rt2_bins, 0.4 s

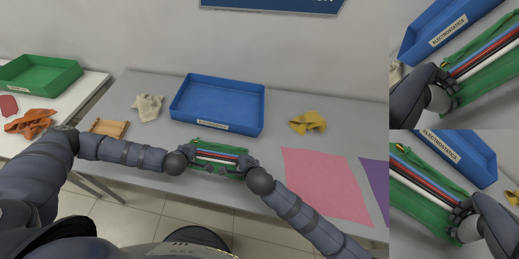R 418 -119 17, 3 4 -100, 100 -4 3, 10, tips 15 34 125, 21 60 126, 4 59 126, -12 60 122, -28 62 109. L 426 78 18, 3 -5 -100, -100 5 -3, 9, tips 15 -35 124, 21 -59 125, 4 -59 125, -13 -60 122, -28 -62 109. Base. Head 10 52. Camera 123 13 641, 61 11 -79, 17 -98 0

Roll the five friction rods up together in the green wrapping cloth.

0 128 128 128 128 128 128 228 127 128 128 128 128 128 128 128 128 128 128 128 128 128 128 128 128 128 128 128 128 230 128 128 128 128 128 128 128 128 128 128 128 128 128 128 128 128 128 128 128 128
